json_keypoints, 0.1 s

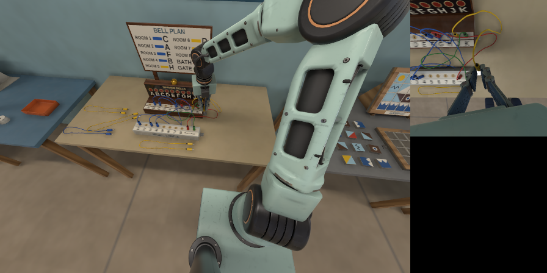R 500 214 178, 15 3 -99, 25 -97 1, 13. Base. Camera -10 144 687, 54 7 -84, 13 -99 0
{"arm": {"points": [482.2, 211.0, 296.2, 496.2, 230.3, 177.5, 504.3, 198.7, 177.8]}, "base": [0.0, 0.0, 0.000]}

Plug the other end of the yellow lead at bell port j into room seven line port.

{"arm": {"points": [442.7, 264.0, 289.4, 483.0, 279.8, 177.0, 486.2, 260.0, 177.2]}, "base": [0.0, -0.1, 0.000]}
